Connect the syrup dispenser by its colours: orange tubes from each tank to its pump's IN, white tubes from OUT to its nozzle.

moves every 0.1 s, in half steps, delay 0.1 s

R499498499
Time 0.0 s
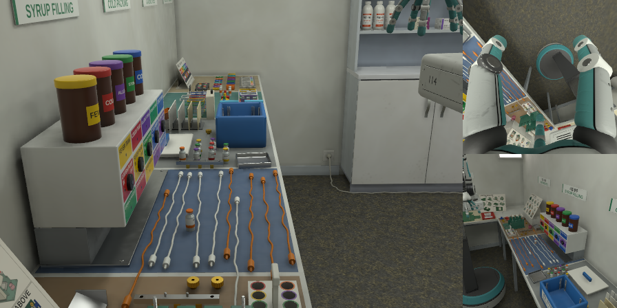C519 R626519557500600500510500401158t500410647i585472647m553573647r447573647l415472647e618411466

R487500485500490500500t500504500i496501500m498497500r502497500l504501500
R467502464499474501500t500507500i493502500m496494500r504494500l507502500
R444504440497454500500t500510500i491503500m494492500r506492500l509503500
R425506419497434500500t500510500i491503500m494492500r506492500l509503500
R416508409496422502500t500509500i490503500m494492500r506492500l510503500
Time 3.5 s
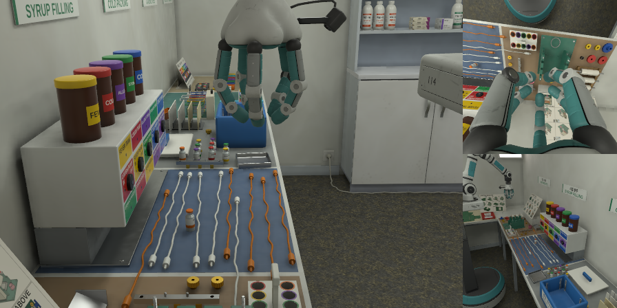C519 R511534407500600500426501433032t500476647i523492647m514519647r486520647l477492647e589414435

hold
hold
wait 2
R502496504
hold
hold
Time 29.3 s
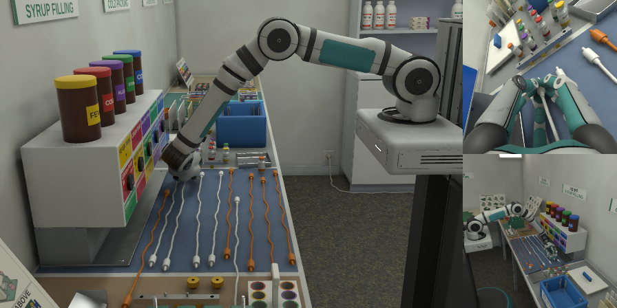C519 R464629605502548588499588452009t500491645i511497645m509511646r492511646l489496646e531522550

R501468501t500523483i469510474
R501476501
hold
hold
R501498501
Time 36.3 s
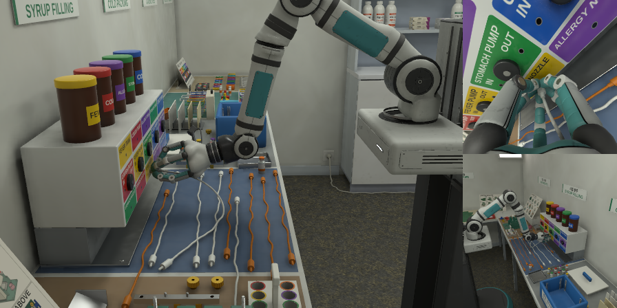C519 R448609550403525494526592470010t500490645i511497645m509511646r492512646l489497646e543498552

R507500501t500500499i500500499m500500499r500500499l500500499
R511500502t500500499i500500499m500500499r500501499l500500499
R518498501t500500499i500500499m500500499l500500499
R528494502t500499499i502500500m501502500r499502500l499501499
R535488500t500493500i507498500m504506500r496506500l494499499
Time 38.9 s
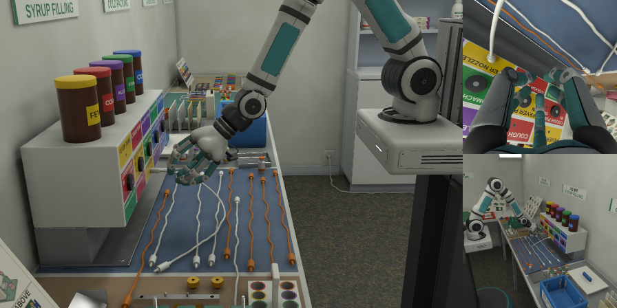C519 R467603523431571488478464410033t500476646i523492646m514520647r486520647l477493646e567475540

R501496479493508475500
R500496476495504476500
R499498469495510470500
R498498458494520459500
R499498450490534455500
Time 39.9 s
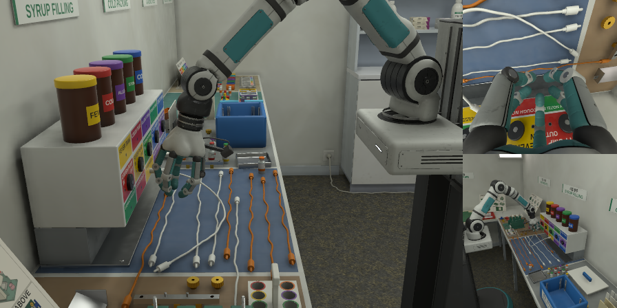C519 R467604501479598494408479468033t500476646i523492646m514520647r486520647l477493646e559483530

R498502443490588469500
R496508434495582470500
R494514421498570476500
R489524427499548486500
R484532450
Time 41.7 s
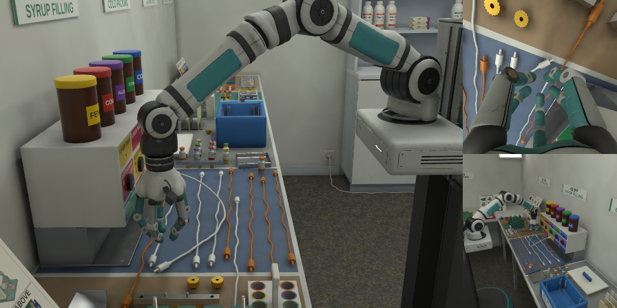C519 R462622479499600497422501563033t500476646i523492646m514520647r486520647l477493646e543508517

hold
hold
hold
hold
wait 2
R502510491500516500500
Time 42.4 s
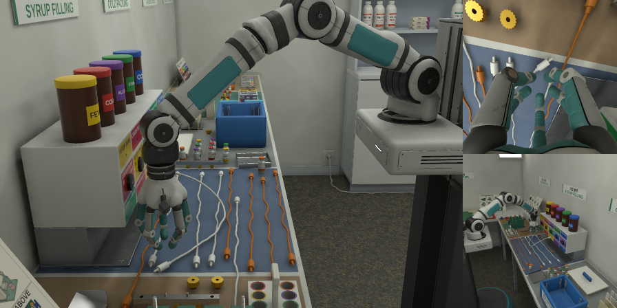C519 R462624480499600497427501569033t500476646i523492646m514520647r486520647l477493646e543508517

R502524483500532500500
R505532480500538500500
R504528481499534501500
R504524487500524500500
R503522494500512500500
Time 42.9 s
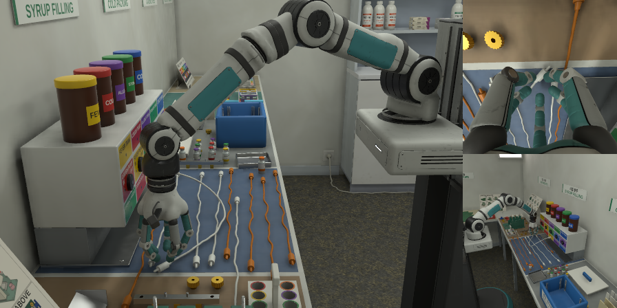C519 R463631475498600497448501586033t500476646i523492646m514520647r486520647l477493646e542514514

R503520500
R501518501
R503514503
R504514504t500501500i502499501m499499500r501498500l501500500
R504512504i501499501r501498499
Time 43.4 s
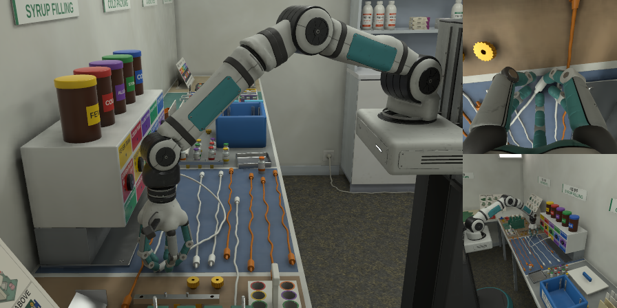C519 R462635474497600497451501587033t500476646i522493645m514520646r486520647l477493646e541516513

Rt500502499i499500500m498497498r502497498l503501498
R504510504i498500500
R503504503500500500500t500502499m499498499r502498499l503501499
R504494504489500512500t500501500
R509490505478500521500
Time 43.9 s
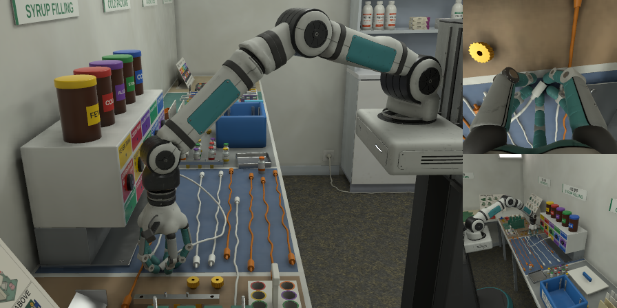C519 R462636474496600496451502587026t500478645i522493645m512517645r488516645l480494645e541514514

R507486507471500525500
R506486508471500525500i499500500
R506488508477500522500
R505492507482500516500i498501500r500499500
R504492504484498515500
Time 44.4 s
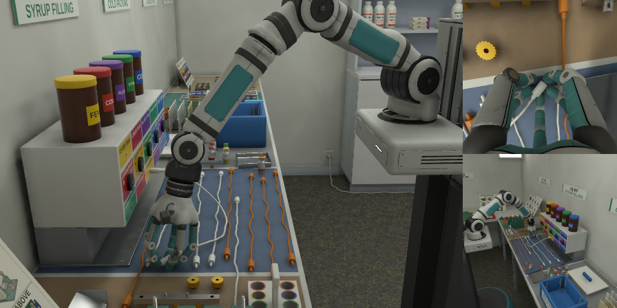C519 R463634475475593474450511586025t500478646i522493645m512516645r488516645l480494645e545502520

R504492504485498513500
R506494505486500512500t500501500l501500500
R506496505488500510500r501499500
R504496504488500510500m499499500
R504494504488500510500l502501500
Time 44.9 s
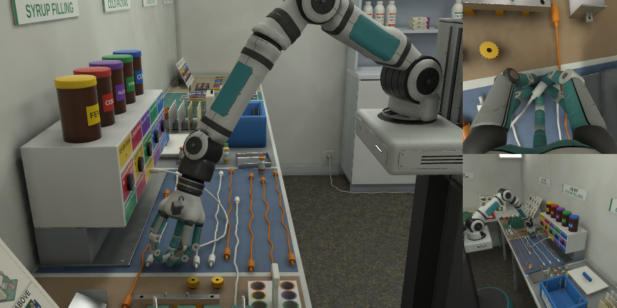C519 R463633476465586462448516584024t500479646i520494645m512516645r489516645l480493645e546500523

R504496504488500510500i499500500
R504496504486500512500t500501500
R504496504485500513500r501499500
R505494507486500515500i499500500m500499500
R505494507484500515500t500498501i501500501m502502502r498502501l498499501
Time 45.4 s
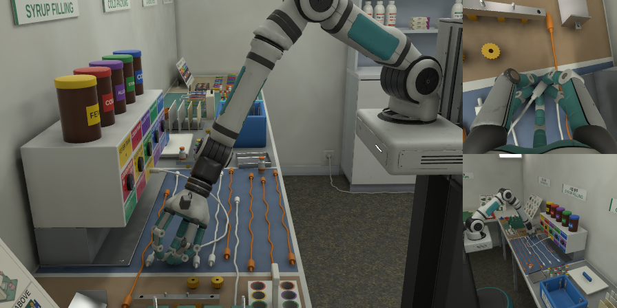C519 R464632476456576452446520582023t500480646i520494645m511515645r489515645l482494646e546499525

R507494507478500521500t500498501
R507496510473500527500t500501501i499500501m500500501r500500501l500500501
R508496512471500528500t500501499i498500499m499499499r501498499l502501499
R509496511471500525500t500503499i497501498m498497498r503496498l504502498
R509496511471500525500t500502500i498501500m499499500r501498500l502501500
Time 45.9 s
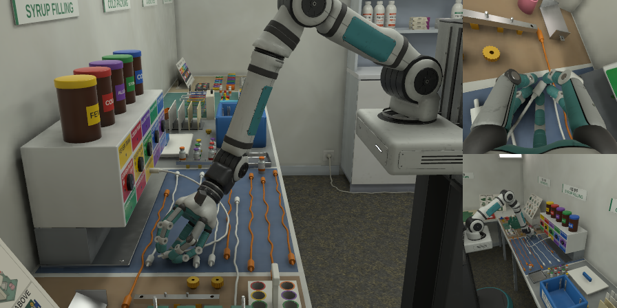C519 R465630478442553438442526577023t500480646i519494646m512516646r489516646l482494646e541505528

R509498508477500522500t500503501i498501501m498498501r502498501l502501501
R506500505488500513500t500503500r501498501l501502501
Rt500504500i496501500m498497500r502497500l502503501
Rt500505500i495501500m497496500r503496500l500503501
Ri495501500m500499500r503496500l498502501
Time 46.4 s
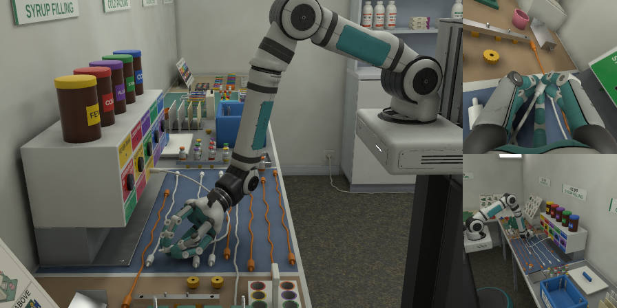C519 R466629479436538433439528574016t500485646i516495647m510514647r491513647l487493646e538509529

Rt500505500i500501500r499500500
Rt500501499i498501499m498498499r502497498l502503499
Rt500510494i485505491m490487491r510486490l515507491
R501498499t500518487i473509480m482476480r518475479l527510480
R501496499t500524482i467511473m479471472r521470471l533512472
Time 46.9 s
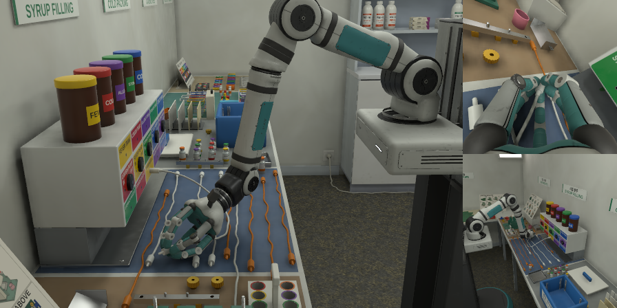C519 R466630479437538432439529574011t500488646i513496646m508511646r492511646l489495646e538510529

R501492499t500518487i475508481m483477480r517476479l525510480
R501488501t500516490i478507484m485480483r515479482l522509483
R503484503
R503478503l522508484
R501470501
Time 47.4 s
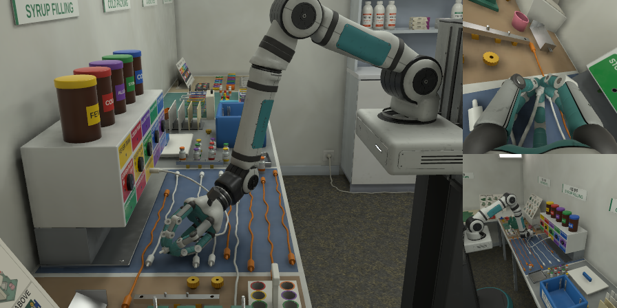C519 R466627479437537432438528573009t500489645i512496645m508511646r493511646l489495645e539507530

R501468501
R501478501
R501490501
hold
hold
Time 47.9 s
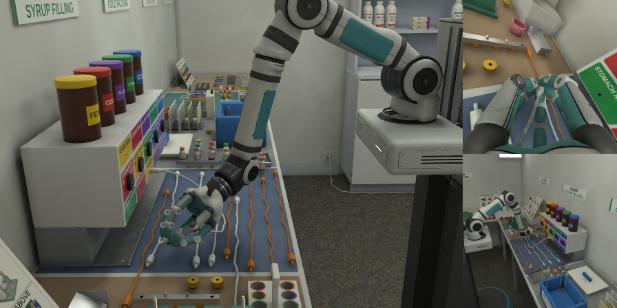C519 R466622479437537432438528573009t500489645i512496645m508511646r493511646l489495645e541503530

R501478501497496486500
R500458503493494472500
R499444510497494462500t500517488i477508483m484479481r516477480l524509482
R501440514504496457500t500516490i479508485m485480483r515478482l523508484
R498440520511504459500t500518488i476508482m483478480r516476479l525509481
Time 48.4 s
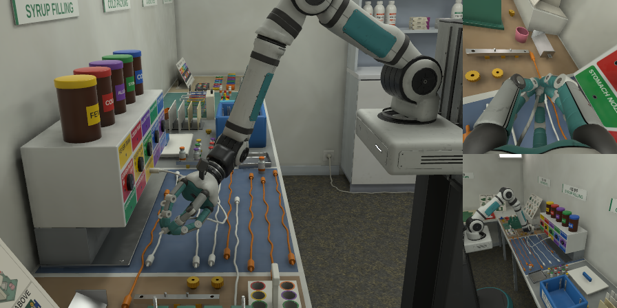C519 R466614479449548429444543570009t500489645i512496645m508511646r493510646l490495645e546496533

R500448524517510464500t500520486i473509479m481476477r518474476l528510478
R501454528521516471500t500523483i470510475m479473473r520471471l531511473
R501460531525522476500
R503464532525524482500m480473473l531511474
R503470535525528493500
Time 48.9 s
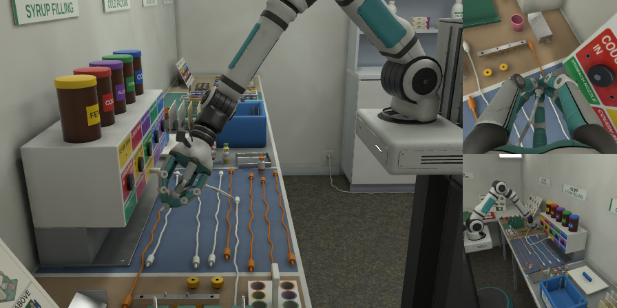C519 R466602488457575449470541586008t500489645i512497645m508511646r493510646l490495645e561480536

R503478535528530505500
R504482534530528512500
R504484534532524519500
R504486534534522526500
R507492537532520527500
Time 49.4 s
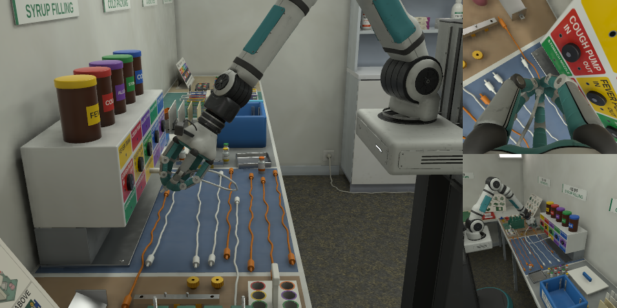C519 R466597498439577484490512599008t500489645i512497645m508511646r493510646l490495645e570474532

R504492539518522528500
R505494542505524527500
R502492545495522528500t499520486i473509479m481475476r519474475l528510477
R502492548484520529500t499522484i470510476m480473473r520471471l530511474
R501492552476518529500t499522484
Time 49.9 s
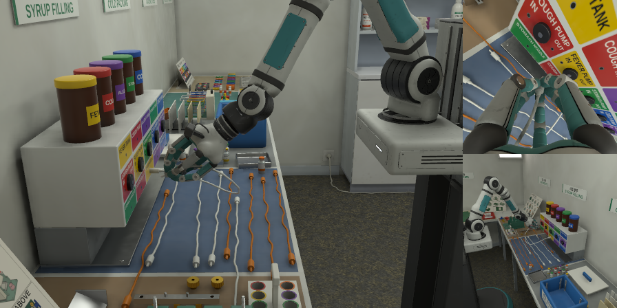C519 R465594510419559501508509599009t500489645i512497645m508511646r493510646l490495645e571474531

R498494555467514527500t499522484
R495494555460510526500t499522484
R487496561451510526500
R474500569446508523500
R464510559455506516500
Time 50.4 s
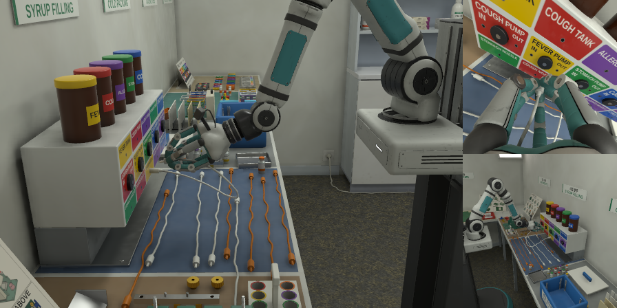C519 R462593525407537491511548587008t500489645i512497645m508511646r492510646l490495645e563478539

R456516536478504509500
R465512514t499520486i474508480m482476476r518474475l527510478
R486504503t499516490i479506486m485480483r515478482l522508484
Rt499516490
Rt499516490
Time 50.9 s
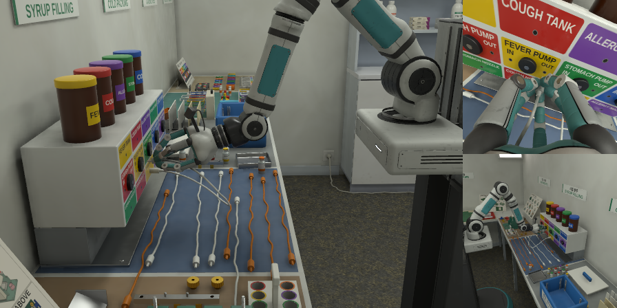C519 R455595530406532490510557581009t500489645i512496646m508511646r492510646l489495645e556483542

Rt499516490l522509484
R500498503
Rt499516490
Rt499516490
Rt499516490
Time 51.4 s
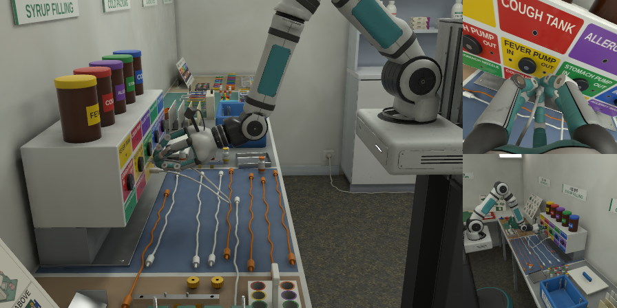C519 R454595530406532490511557581009t500489646i512496646m508511646r492510646l489495646e556483542

Rt499516490
Rt499516490
Rt499516490
Rt499516490
R501498501499502501500t499516490
R497498503499502504500t499516490
R492498503500500506500t499516490
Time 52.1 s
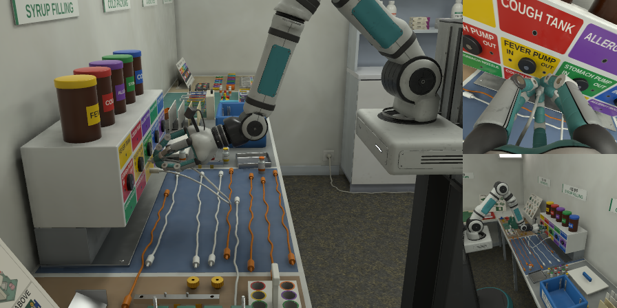C519 R454595530406531490511557581009t500489646i512496646m508511646r492510646l489495646e556483541

R490496502t499516490
R490498502t498516490
R492498503t498517490
R492498503t498517490
R493498502t498517489
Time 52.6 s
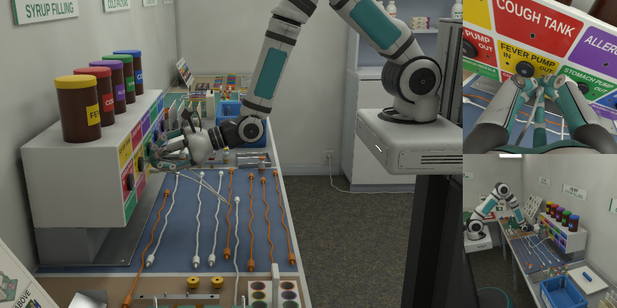C519 R451595530405530490510557581009t500489646i512496646m508511646r492510646l489495646e554485541

R501498501t498518488i478507484m484479481r517477480l524509482
Rt498519487i476507483m483478480r518476478l525510481
Rt498519487
Rt498519487
Rt498519487m483477479
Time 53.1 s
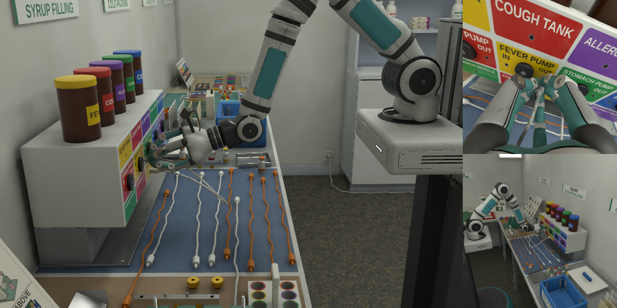C519 R451595530405529490509557581009t500489646i512496646m508511646r492510646l490495646e554485541

Rt498519487
Rt498521485i474508479m481475476r519474474l528510477
R496500502t498523483i471509476m480473473r521471471l531511474
R490500502t498523483
R487498502t498523483i471509477
R482498502t498522483
R477500501t498522484
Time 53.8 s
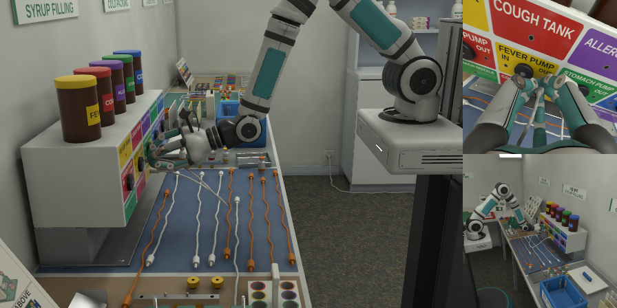C519 R450595530405529490509557581008t500489645i511497645m507511646r492510646l490495645e554485542

R476500502t498522484l530512474
R472500501i469509474r521472472l531513473
R468500503
R468500503
hold
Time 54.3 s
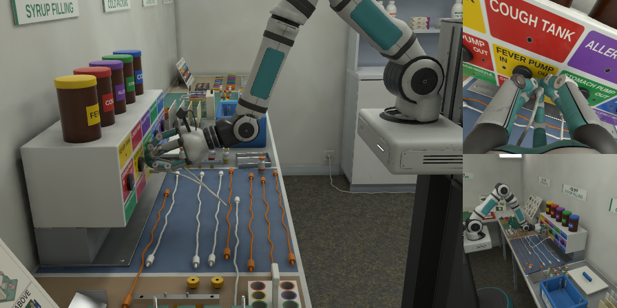C519 R448595530405530490509557581008t500489645i511497645m507511645r492510646l489495645e553486542

hold
R489500500t500518488i475508481m484477480r518477479l526510480
R501500501500500500500t500507496i490503494m494490494r508490494l511504494
R504500501t500499500i499500500m499500500r500499500l500500501
R506500503i500500499m500501500r499500500l499500500
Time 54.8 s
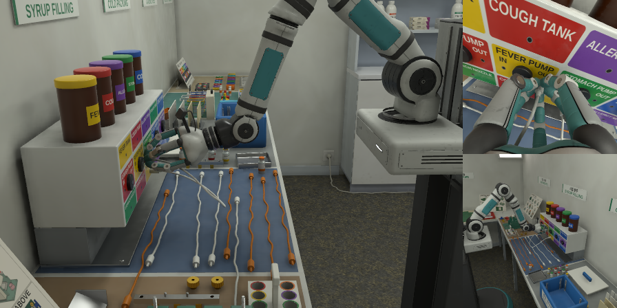C519 R448595530405529490509557582010t500488646i512496645m508511646r491511647l489494646e553486542

R510498501t500500499i500500499r499501499
R516498501t500500499i500500499m500500499l500501499
R528494502t500499499i501500499m501502499r499502499l498500499
R535488503t500494500i505498500m504505499r496506500l493498499
R540480501t500490501i509497501m506508500r495508501l490498500
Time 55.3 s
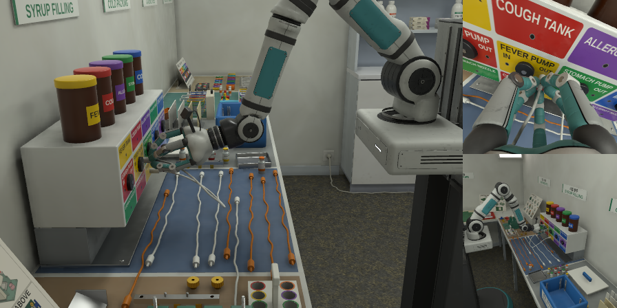C519 R454594530405530490510557582017t500485645i515496645m509514645r489513646l486494646e556483541

R537476501m505506501
R523482502i505498501r498504500
R509492502
hold
R501498501
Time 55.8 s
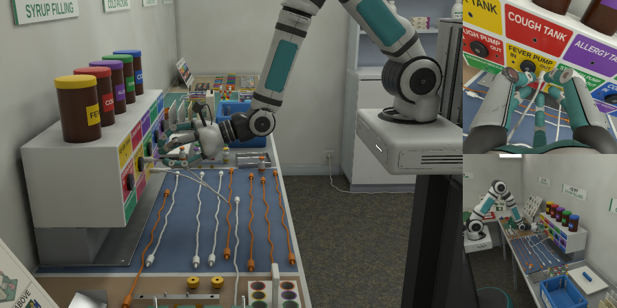C519 R458591530405530490509557582033t500476646i523493646m514520646r485521647l477492646e560480542

hold
hold
Rt500499500
hold
R507494504508498500500r500499499
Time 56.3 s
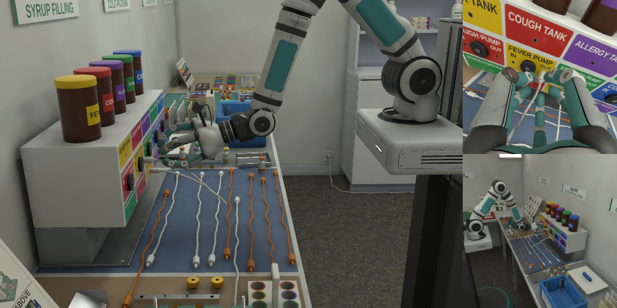C519 R458591530405530490509557582033t500476646i523493646m514520646r485521647l477492646e560480541

R520488511530492497500
R531484526554486495500
R532486545575482493500r500500501
R524492560587478491500
R517498564590472488500
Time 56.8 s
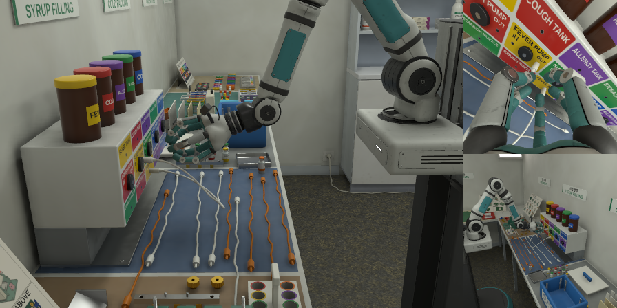C519 R465589539408539496498506600033t500475646i523493646m514520646r485520647l477492646e568474545

R512500563590470485500
R509500560589468484500
R508500559587466482500
R505502556583462481500
R504502555578460480500
